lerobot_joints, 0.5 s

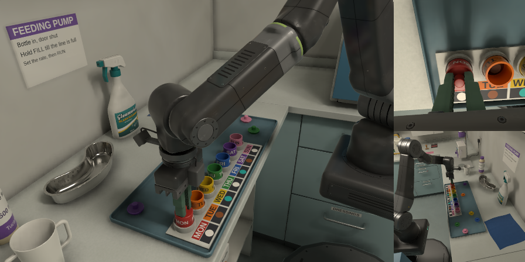R joints -64 47 72 0 61 56, 366 487 941, 1 1 -100, 15 -99 0, 13. Torso joints 471. Camera 72 831 1371, 51 -71 -49, -83 -56 -5
{"j1.pos": -64.3, "j2.pos": 46.8, "j3.pos": 72.3, "j4.pos": -0.1, "j5.pos": 60.5, "j6.pos": 55.6, "grip.pos": 12, "t1.pos": 470.9}

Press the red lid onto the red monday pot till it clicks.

{"j1.pos": -64.2, "j2.pos": 46.6, "j3.pos": 72.3, "j4.pos": 0.2, "j5.pos": 61.1, "j6.pos": 55.8, "grip.pos": 25, "t1.pos": 470.7}
